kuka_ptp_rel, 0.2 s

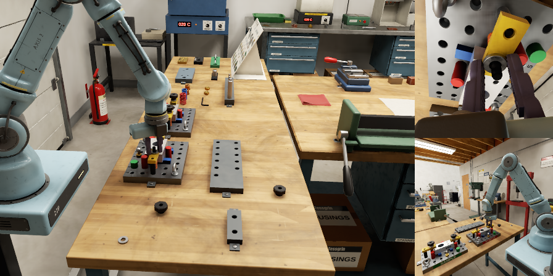R joints -32 27 -14 126 4 33 60, 431 139 75, 0 -1 -100, -87 -50 0, 23. Torso joints 569. Base. Camera 617 -812 600, -4 89 -45, 100 5 2

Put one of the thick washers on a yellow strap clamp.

PTP_REL {A1 -0.12, A2 -0.32, A3 -0.15, A4 -0.04, A5 -0.26, A6 0.39, A7 0.02}
GRIP(18.3)
